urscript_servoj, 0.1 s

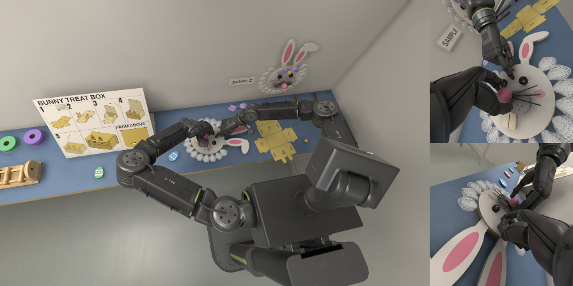R joints 81 16 -109 84 104 -31 -31, 479 79 23, 0 4 -100, 5 100 4, 0, tips 28 66 79, 24 92 102, 5 34 54, -9 31 49, -19 31 46. L joints 96 58 -122 110 90 -29 -10, 472 188 57, -2 3 -100, -54 84 4, 32, tips 13 -17 104, 20 -62 105, 5 -62 105, -8 -34 55, -18 -33 50. Torso joints 765. Base. Camera 20 296 1019, 39 -14 -91, -20 -98 7
servoj([1.4189, 0.2784, -1.9069, 1.4575, 1.8149, -0.5486, -0.5339]) # right
rq_move(255) # right
set_thumb([0.028, 0.066, 0.079]) # right
set_index([0.024, 0.092, 0.102]) # right
set_middle([0.005, 0.034, 0.054]) # right
set_ring([-0.009, 0.031, 0.049]) # right
set_little([-0.019, 0.031, 0.046]) # right
servoj([1.6816, 1.0205, -2.1339, 1.9233, 1.5723, -0.5071, -0.1750]) # left
rq_move(153) # left
set_thumb([0.013, -0.017, 0.104]) # left
set_index([0.020, -0.062, 0.105]) # left
set_middle([0.005, -0.062, 0.105]) # left
set_ring([-0.008, -0.034, 0.055]) # left
set_little([-0.018, -0.033, 0.050]) # left
set_torso([0.765])
set_base([0.000, 0.000, 0.0000])

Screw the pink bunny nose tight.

servoj([1.4260, 0.2647, -1.9178, 1.4488, 1.7927, -0.5673, -0.5068]) # right
set_index([0.021, 0.077, 0.106]) # right
set_little([-0.018, 0.031, 0.045]) # right
servoj([1.5226, 1.0653, -1.9472, 2.0994, 0.8225, -0.7526, 0.8998]) # left
set_middle([0.006, -0.062, 0.105]) # left
set_little([-0.017, -0.033, 0.050]) # left
set_torso([0.761])
